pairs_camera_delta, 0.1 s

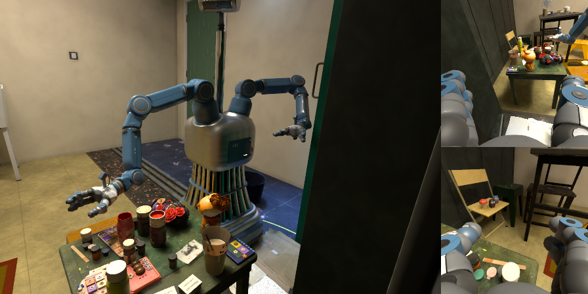R -461 204 784, -45 34 -82, -89 -17 42, 83, tips 0 -53 116, 15 52 117, -15 52 117. L 352 -59 1182, -58 32 -75, -81 -13 57, 115, tips 0 72 116, 15 -71 117, -15 -71 117. Camera 1042, 4 -96 -29

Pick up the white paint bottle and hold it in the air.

R: position x=+0 y=+10 z=+3 grip=+1 thumb thumb_x=+0 thumb_y=+0 thumb_z=+0 index index_x=+0 index_y=+0 index_z=+0 middle middle_x=+0 middle_y=+0 middle_z=+0 | L: position x=+0 y=+1 z=+1 rotation rx=-0.1 ry=+0.0 rz=+0.1
